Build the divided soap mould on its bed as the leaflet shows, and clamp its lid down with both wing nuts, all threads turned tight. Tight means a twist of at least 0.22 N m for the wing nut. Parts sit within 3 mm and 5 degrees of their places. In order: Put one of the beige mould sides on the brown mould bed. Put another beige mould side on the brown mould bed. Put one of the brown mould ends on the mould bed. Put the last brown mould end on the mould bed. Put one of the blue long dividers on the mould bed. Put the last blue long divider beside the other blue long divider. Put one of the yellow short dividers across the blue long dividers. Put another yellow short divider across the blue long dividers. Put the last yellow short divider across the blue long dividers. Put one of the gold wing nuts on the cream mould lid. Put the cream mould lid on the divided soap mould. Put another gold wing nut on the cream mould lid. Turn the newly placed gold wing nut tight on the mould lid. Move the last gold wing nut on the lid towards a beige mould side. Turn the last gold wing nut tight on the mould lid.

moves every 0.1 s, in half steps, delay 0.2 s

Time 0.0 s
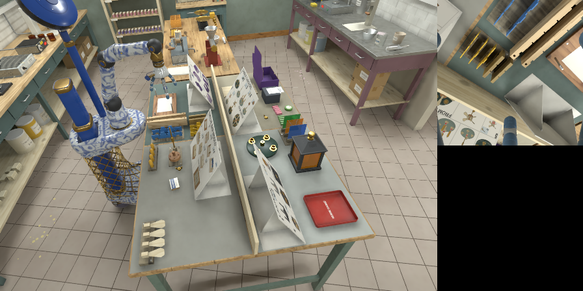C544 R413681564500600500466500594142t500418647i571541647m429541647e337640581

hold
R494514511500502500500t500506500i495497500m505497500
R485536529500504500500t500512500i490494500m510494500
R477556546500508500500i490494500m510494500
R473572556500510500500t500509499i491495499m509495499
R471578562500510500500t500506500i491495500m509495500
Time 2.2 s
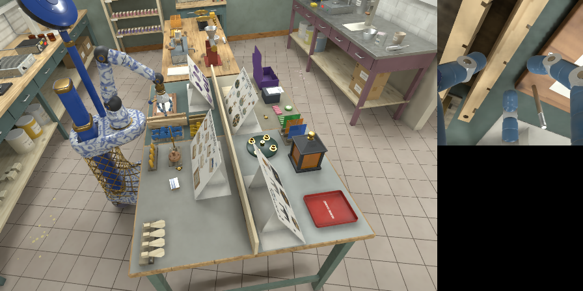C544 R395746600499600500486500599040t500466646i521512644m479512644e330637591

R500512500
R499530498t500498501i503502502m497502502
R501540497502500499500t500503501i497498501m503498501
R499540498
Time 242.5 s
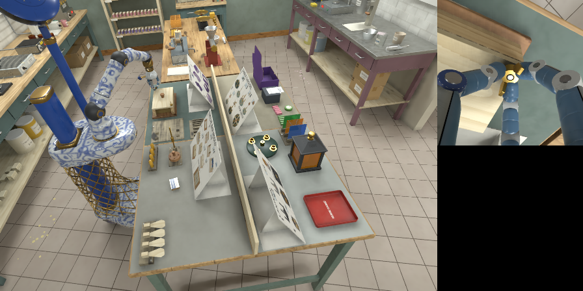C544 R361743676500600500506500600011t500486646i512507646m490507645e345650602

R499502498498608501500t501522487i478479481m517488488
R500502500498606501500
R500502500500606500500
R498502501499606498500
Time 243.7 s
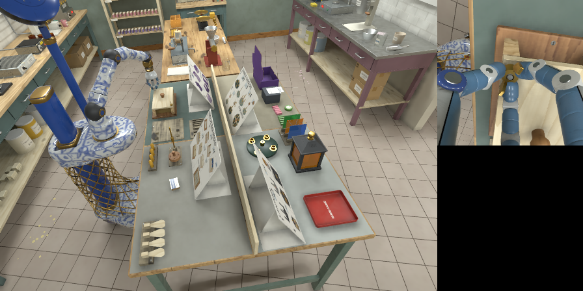C544 R361743675499600500597501476011t500486646i512507646m490506645e334649606

Rt500499500m499501500
R502498499t500499500i501500500m499501500
R502496499t500498500i502500500m498501500
R504496498t500495500i505502500m495503500
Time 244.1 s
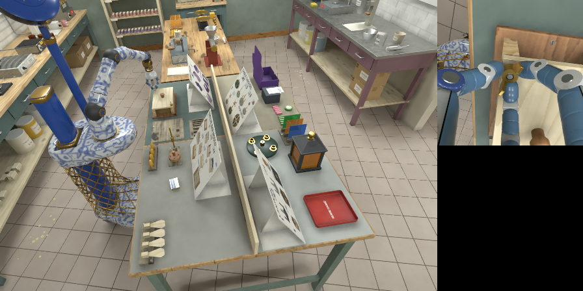C544 R361743675500600500597500476015t500483647i514508646m488508646e334648606

R504496498t500488499i511506499m489506500
R504496500t500486499i512507500m487507501
R505496502t500490500
R507496501t500496500i504503501
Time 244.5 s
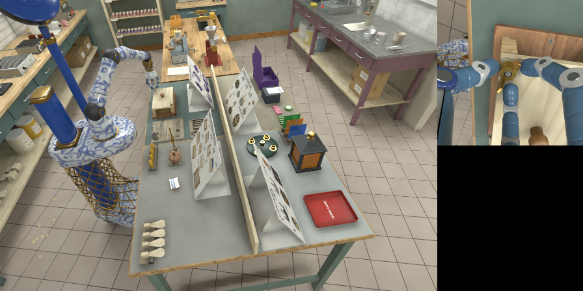C544 R362742675500600500597500476030t500475647i520511646m482511646e334648605

R508498503
R512498508
R517500512m499500500
R528500513
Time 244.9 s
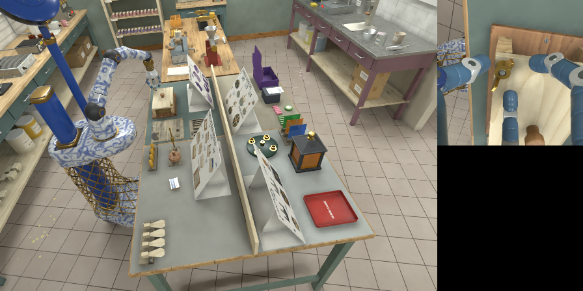C544 R363742676500600500597500476046t500468646i527516647m474515647e334649606

R539500513
R542500496
R539500475t500503500
R523500459
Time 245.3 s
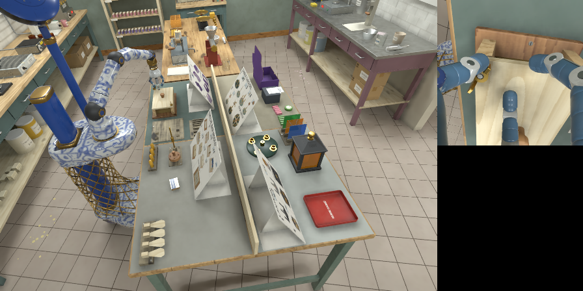C544 R370741678500600500597500476048t500466647i527516647m473515647e338653608

R503500450t500505499
R478498457
R461498472
R454500495
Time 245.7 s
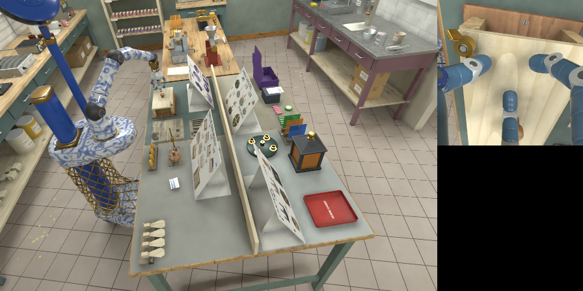C544 R373742670500600500597500475045t500471646i527516647m473515647e339649604

R456500514t500498501
R469500532t500497501
R485500544t500496501
R509502544t500496501
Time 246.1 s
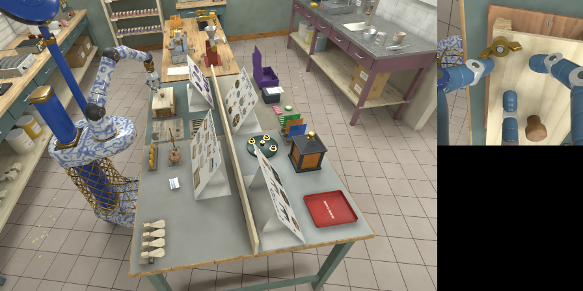C544 R364741671501600500597500475044t500472646i527516647m473515647e334646603

R528502538t500496501
R542500520
R548500500
R541500474t500502500
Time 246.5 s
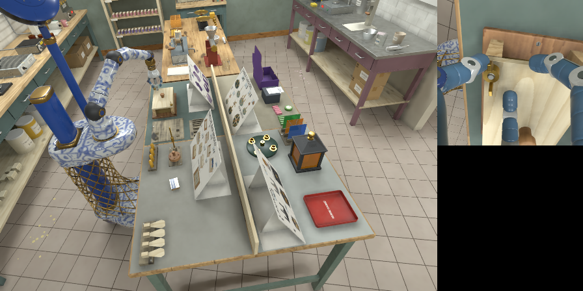C544 R367742678500600500597500476048t500466647i527516647m473515647e336652607

R525500460t500504499
R504500452t500505499
R483500455t500505499
R463498469t500503499
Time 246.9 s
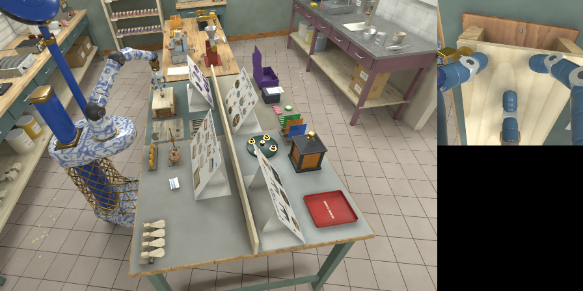C544 R374742673500600500597500475047t500466647i527516647m473515647e340652606

R451498490
R453500513t500499500
R466500531t500497501
R484500542t500496501
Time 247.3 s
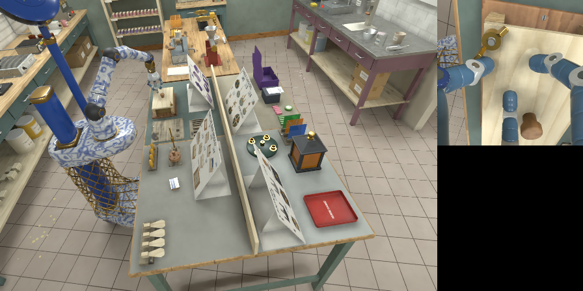C544 R366742669501600500597500475043t500473645i527516647m473515647e335645602

R504502547t500496501
R527502538t500496501
R541500523
R547500498
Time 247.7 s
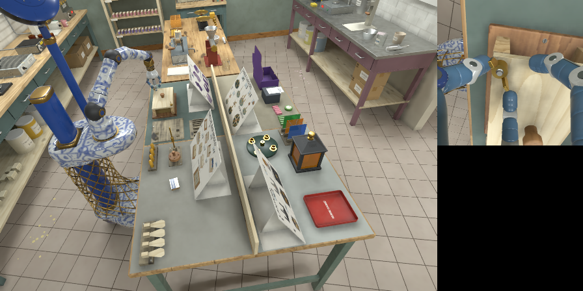C544 R364742677500600500597500476046t500469647i527516647m473515647e335650606

R545500477
R527500463t500503499
R509500454t500504499
R485498454t500505499
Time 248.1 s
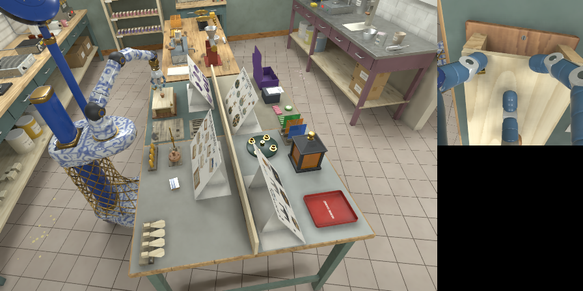C544 R374742675500600500597500475048t500465647i527516647m473515647e340652606

R465498463
R455498488t500501500
R455500512
R470500530t500498501
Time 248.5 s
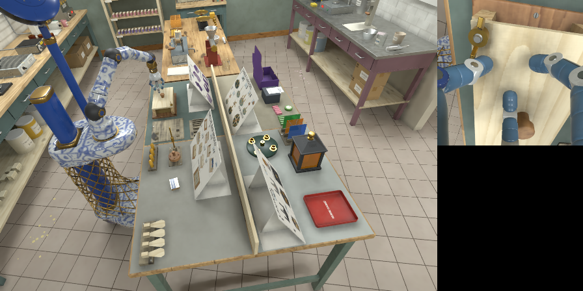C544 R370742668501600501597500475044t500472646i527516647m473515647e338646602

R484500536500502500500t500496501
R495502527500516500500t500495501
R497502512500530500500t500494501
R498500505502538499500
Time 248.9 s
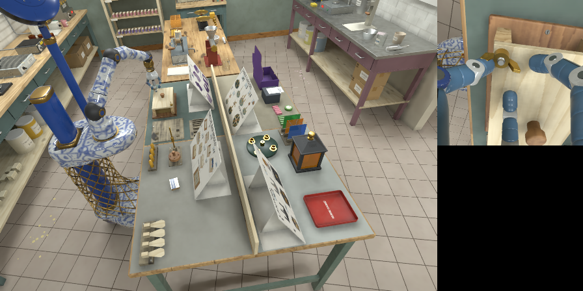C544 R364742673501600500596499474043t500473646i527516647m473515647e335647604

R501500506502540499500t500493502
R501500506502540499500t500493502
R502500508502540499500t500492502
R502500510502540499500t500492502
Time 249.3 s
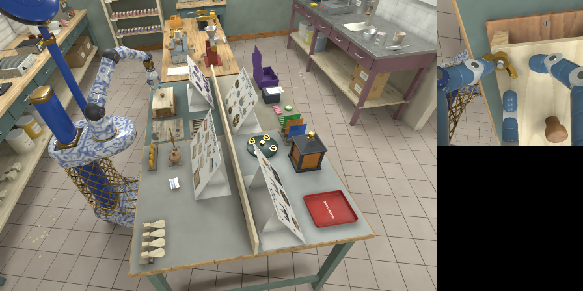C544 R363742672500600500586500449044t500472646i527516647m473515647e333648605

R504500509502542499500t500491502
R504500509502542499500
R507500510502538499500t500490503
R510500511502526499500
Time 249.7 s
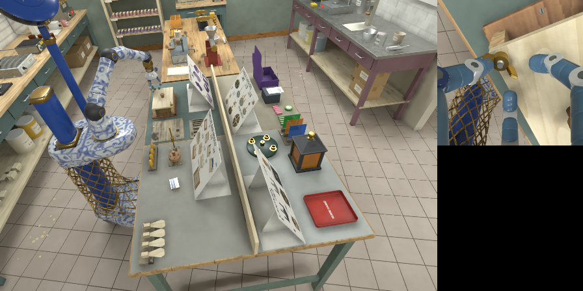C544 R362742672500600500569500428044t500472646i527516647m473515647e331647606

Rt500489503
hold
Rt500488502
R510500511t500488502
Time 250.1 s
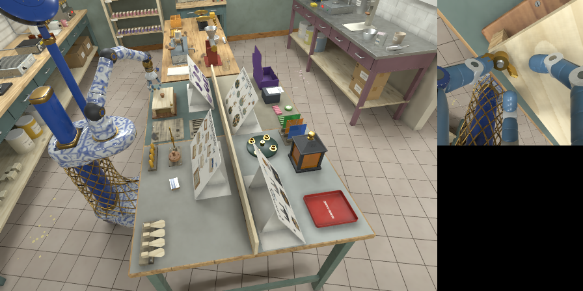C544 R362742671500600500559500419044t500471646i527516647m473515647e330647606

R502500504t500487502
R494496496
R495466494
R498434490t500496500i503502500m497502500
R491418476t500499499i508505500m492505500
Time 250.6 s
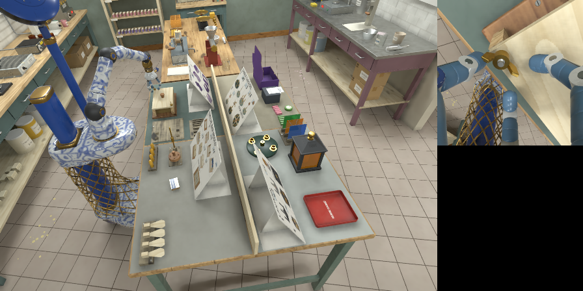C544 R361742671500600500558500419051t500461648i527516647m473515647e329645605

R482422457t500495498i513507500m488507500
R475428437t500491499i515509500m485509500
R469436419t500490499i513507500m487507500
R467444414
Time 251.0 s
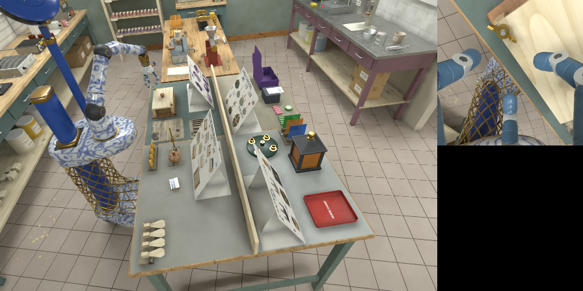C544 R359727666500600501557501418063t500457648i533519647m467519647e326637597

R467448414
R472456425
R478468442
R488484468
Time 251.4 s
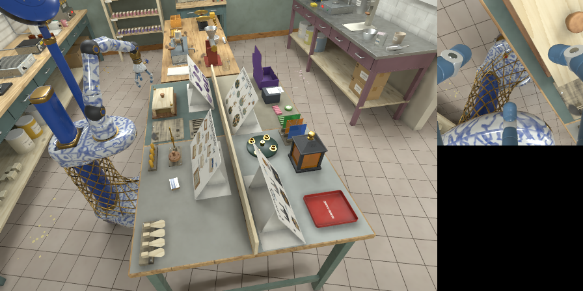C544 R352714648501600502557501418088t500448647i545526647m455526647e320624578

hold
hold
R500500500
hold
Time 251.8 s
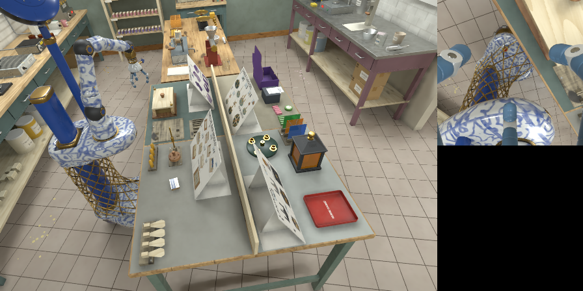C544 R349710640500600501557501418089t500447647i545526647m454526647e318620570

hold
hold
hold
hold
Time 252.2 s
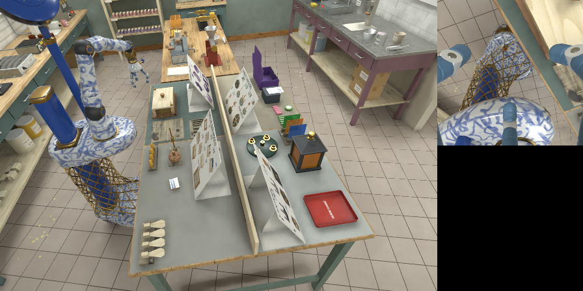C544 R349710640500600500557500418089t500447647i546526647m454526647e318620571

hold
hold
hold
hold
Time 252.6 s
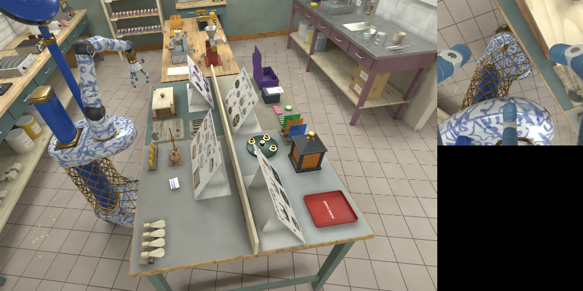C544 R349710640500600500557500418089t500447647i546526647m454526647e318620571

done
